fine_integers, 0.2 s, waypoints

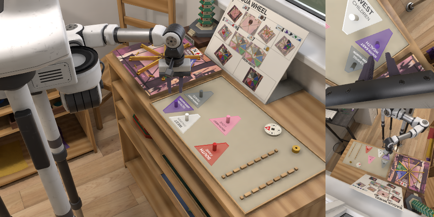R 577 194 78, 0 1 -100, -96 30 0, 29. Base. Camera 243 -871 939, 19 74 -65, 96 -29 -4
57663,19428,7834,-18635,25273,110,2854,0,0,0

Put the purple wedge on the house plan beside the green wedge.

57273,17457,6034,-18614,25382,32,2854,22,-13,2
